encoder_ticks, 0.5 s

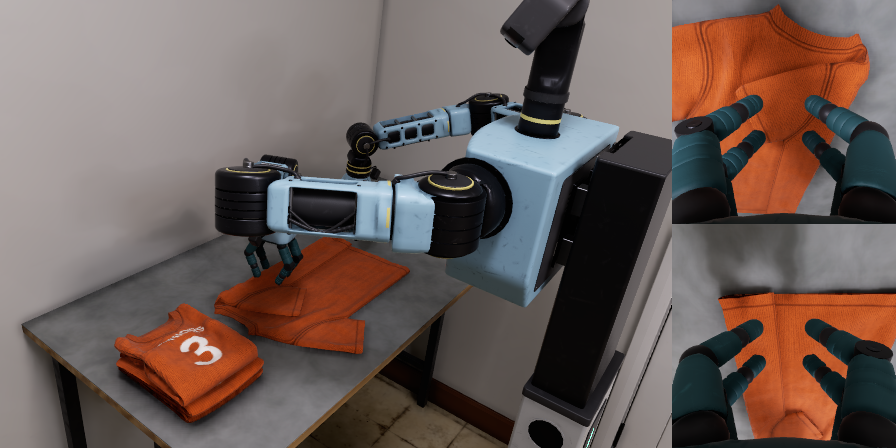R joints 83 42 -98 90 -97 76 49, 514 -194 91, 3 0 -100, -100 -1 -3, 35, tips 18 -25 131, 19 26 131, -19 26 131, -19 -26 131. L joints 87 35 -103 95 -95 75 76, 486 126 101, 2 1 -100, 97 24 2, 34, tips 19 25 131, 19 -26 131, -19 -25 131, -19 26 131. Torso joints 729. Base. Camera -219 893 747, 52 -72 -45, -79 -61 8
2987,2525,932,3071,944,2913,2605,35,18,-25,131,19,26,131,-19,26,131,-19,-26,131,3040,2441,877,3128,964,2905,2909,34,19,25,131,19,-26,131,-19,-25,131,-19,26,131,729,0,0,2048

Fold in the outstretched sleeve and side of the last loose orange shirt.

2993,2600,904,3223,923,2908,2684,35,18,-25,131,19,25,131,-19,26,131,-19,-26,131,3034,2487,862,3299,927,2910,3114,34,19,25,131,19,-26,131,-19,-25,131,-19,25,131,730,0,0,2048
